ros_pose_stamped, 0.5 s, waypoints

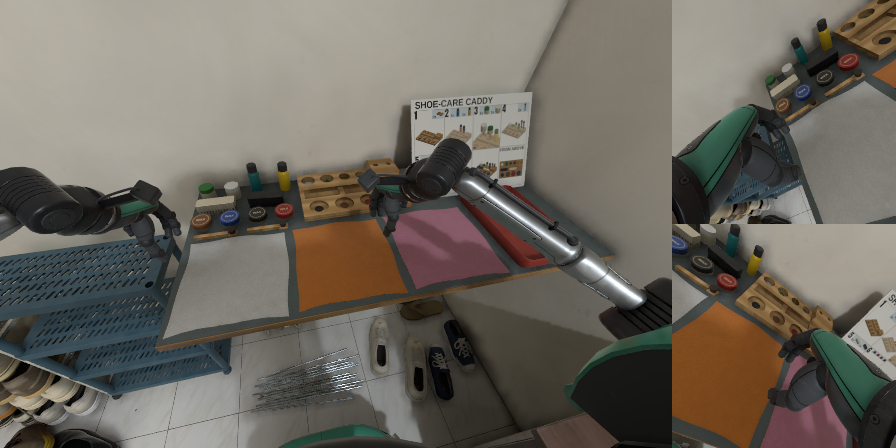R 470 -205 135, -1 5 -100, 100 0 -1, 49, tips 15 15 124, 24 79 125, 6 79 125, -10 40 66, -21 39 60. L 495 239 137, -1 -8 -100, -100 1 1, 51, tips 15 -14 125, 24 -80 125, 6 -80 125, -10 -41 66, -21 -39 60. Base. Head -12 42. Camera 99 -18 515, 70 -16 -70, -21 -98 1
right_pose: {position: {x: 0.4697, y: -0.2048, z: 0.1346}, orientation: {x: -0.706, y: -0.708, z: -0.017, w: 0.021}}
right_gripper: {position: 0.0490}
right_thumb: {thumb_x: 0.0152, thumb_y: 0.0150, thumb_z: 0.1242}
right_index: {index_x: 0.0238, index_y: 0.0791, index_z: 0.1251}
right_middle: {middle_x: 0.0065, middle_y: 0.0789, middle_z: 0.1248}
right_ring: {ring_x: -0.0097, ring_y: 0.0402, ring_z: 0.0664}
right_little: {little_x: -0.0215, little_y: 0.0389, little_z: 0.0600}
left_pose: {position: {x: 0.4948, y: 0.2389, z: 0.1365}, orientation: {x: 0.705, y: -0.708, z: 0.027, w: 0.033}}
left_gripper: {position: 0.0511}
left_thumb: {thumb_x: 0.0151, thumb_y: -0.0135, thumb_z: 0.1248}
left_index: {index_x: 0.0238, index_y: -0.0796, index_z: 0.1255}
left_middle: {middle_x: 0.0060, middle_y: -0.0797, middle_z: 0.1254}
left_ring: {ring_x: -0.0096, ring_y: -0.0406, ring_z: 0.0662}
left_little: {little_x: -0.0208, little_y: -0.0386, little_z: 0.0598}
base: {forward: 0.0000, left: 0.0000, turn_left: 0.000}
head: {pan: -0.212, tilt: 0.732}

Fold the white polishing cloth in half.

right_pose: {position: {x: 0.4840, y: -0.0237, z: 0.0745}, orientation: {x: -0.706, y: -0.708, z: -0.018, w: 0.018}}
right_gripper: {position: 0.0508}
right_thumb: {thumb_x: 0.0153, thumb_y: 0.0138, thumb_z: 0.1242}
right_index: {index_x: 0.0238, index_y: 0.0796, index_z: 0.1252}
right_middle: {middle_x: 0.0065, middle_y: 0.0796, middle_z: 0.1249}
right_ring: {ring_x: -0.0096, ring_y: 0.0401, ring_z: 0.0665}
right_little: {little_x: -0.0206, little_y: 0.0390, little_z: 0.0595}
left_pose: {position: {x: 0.4904, y: 0.2499, z: 0.0732}, orientation: {x: 0.705, y: -0.709, z: 0.023, w: 0.027}}
left_gripper: {position: 0.0509}
left_thumb: {thumb_x: 0.0150, thumb_y: -0.0132, thumb_z: 0.1248}
left_index: {index_x: 0.0238, index_y: -0.0799, index_z: 0.1255}
left_middle: {middle_x: 0.0060, middle_y: -0.0800, middle_z: 0.1253}
left_ring: {ring_x: -0.0097, ring_y: -0.0403, ring_z: 0.0656}
left_little: {little_x: -0.0206, little_y: -0.0385, little_z: 0.0598}
base: {forward: 0.0000, left: -0.0001, turn_left: 0.000}
head: {pan: -0.213, tilt: 0.732}
